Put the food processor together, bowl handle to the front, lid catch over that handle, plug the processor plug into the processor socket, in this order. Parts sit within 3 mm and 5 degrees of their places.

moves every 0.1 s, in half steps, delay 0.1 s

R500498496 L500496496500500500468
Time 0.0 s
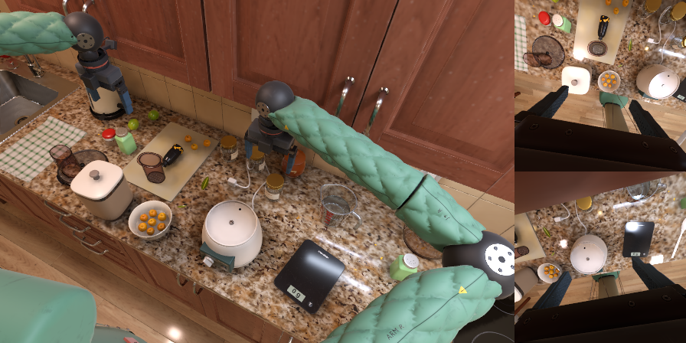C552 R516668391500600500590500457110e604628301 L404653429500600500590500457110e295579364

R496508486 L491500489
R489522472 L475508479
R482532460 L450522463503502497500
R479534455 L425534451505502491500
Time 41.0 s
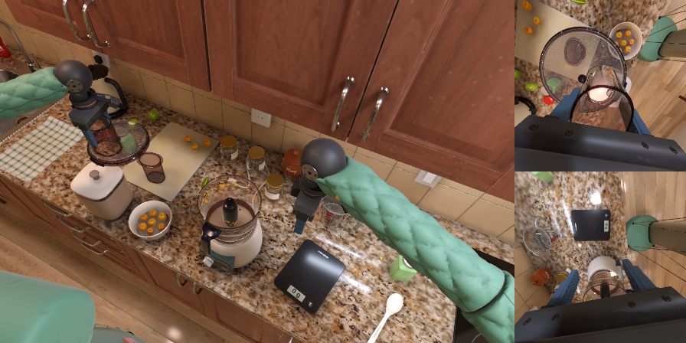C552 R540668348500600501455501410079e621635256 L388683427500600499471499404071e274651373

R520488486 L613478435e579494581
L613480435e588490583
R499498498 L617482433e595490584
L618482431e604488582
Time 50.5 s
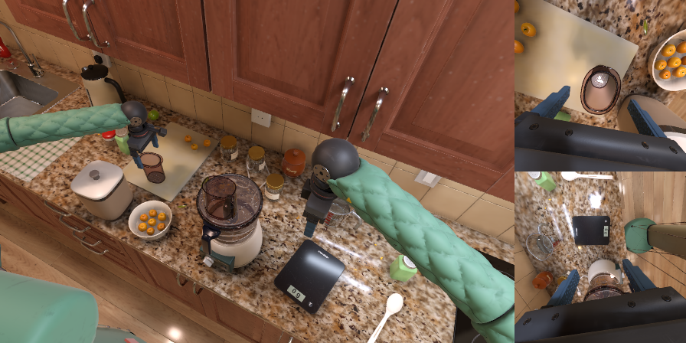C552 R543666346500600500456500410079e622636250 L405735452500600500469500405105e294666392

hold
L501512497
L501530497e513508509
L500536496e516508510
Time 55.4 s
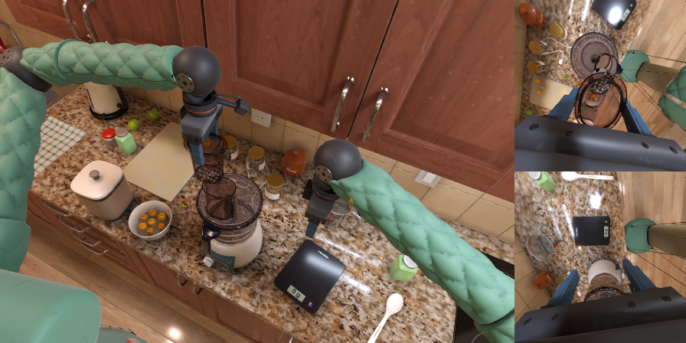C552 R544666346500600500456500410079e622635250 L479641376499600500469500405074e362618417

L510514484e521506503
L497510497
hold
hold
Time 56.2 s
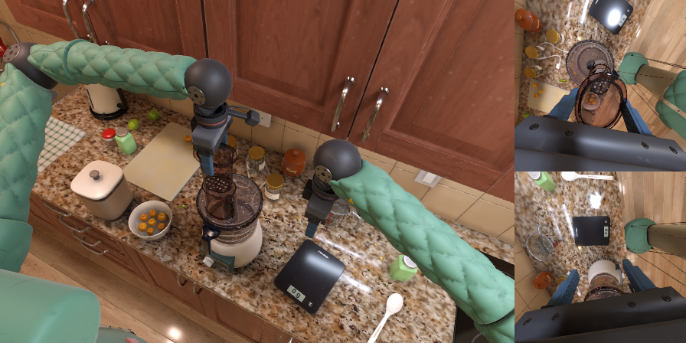C552 R544666345500600500455500410079e622635250 L483644373500600500469500405074e368614417

L496526502501498497500
L496528500
L496534500
L497542497
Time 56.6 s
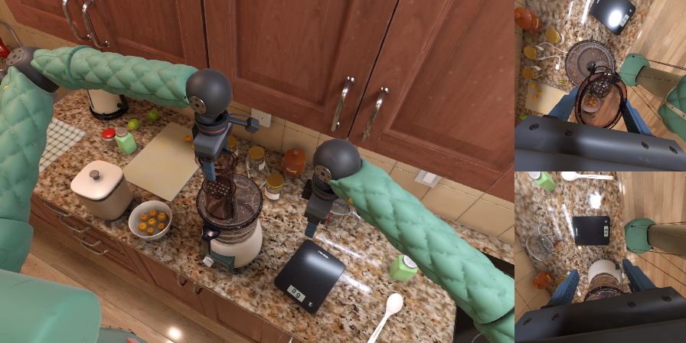C552 R543666346500600500456500410079e622635251 L483652373501600500470501405074e367619418

L498554496
L497562499
L497570499e500540509
L496566500
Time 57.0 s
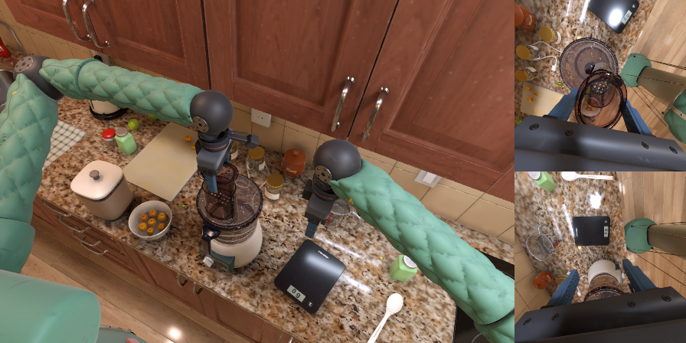C552 R544666345500600500455500410079e622635250 L484663373501600500470500405074e368625419

L495552498
L497536497
L497526497
L497518499
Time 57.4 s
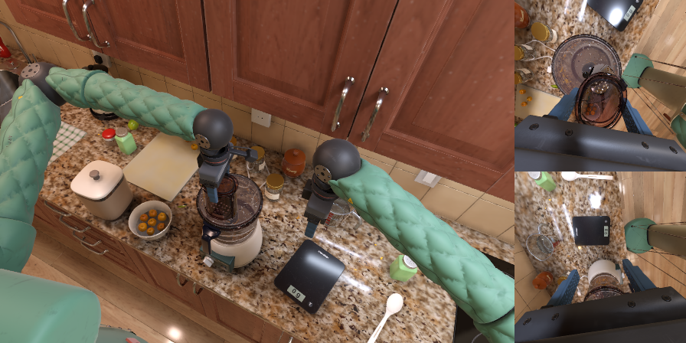C552 R543666346500600500456500410079e622635251 L483674373501600500470500405074e367630420

L497508499
hold
L497498497
hold
L497498497500500500531
hold
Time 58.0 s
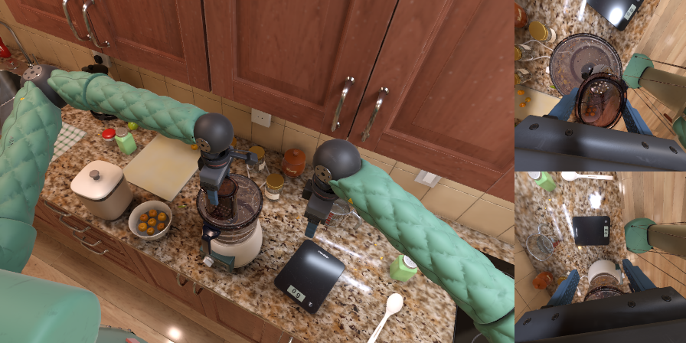C552 R543666346500600500456500410079e622635250 L483676373501600500470500405074e367632421

L497498499
hold
hold
hold
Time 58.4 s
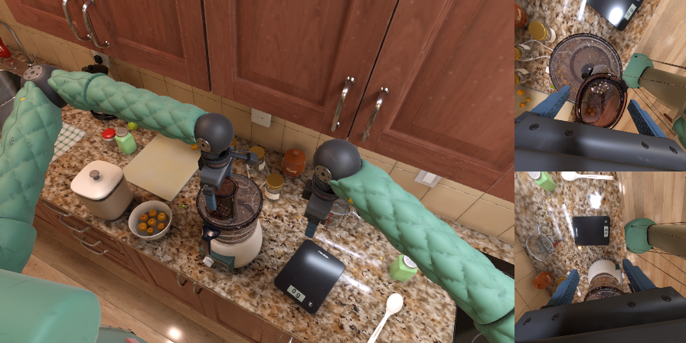C552 R543666346500600500456500410079e622635250 L484676373501600500470500405105e367632421

L497494497
L497474497
L497454499
L497442499
L495444498
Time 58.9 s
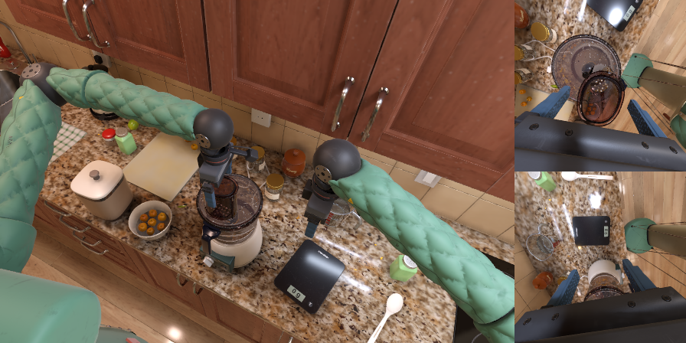C552 R543666346500600500456500410079e622635250 L484672373501600500470500405105e367630420

L486460502e491482495
L471480509
L441498525
L415514541
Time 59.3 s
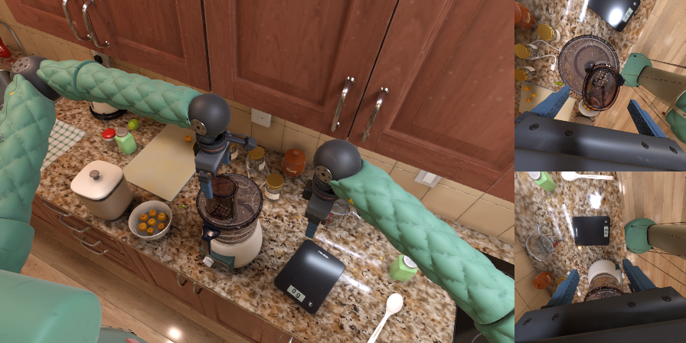C552 R544666345500600500456500410079e622635251 L480664374501600500470500405105e360626419

L401530558500492500500
L402544569499482498500e386544477
L416560576498472496500
L433572584498462495500
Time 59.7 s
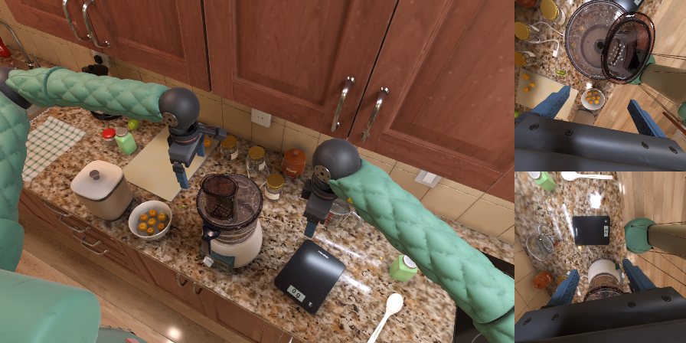C552 R543666346500600500456500410079e622635251 L462670386502600500476500403105e340633416

L456580586500454491500
L475590590500446487460
L495594586502446486460e464552488
L507600583504448485460e487550495
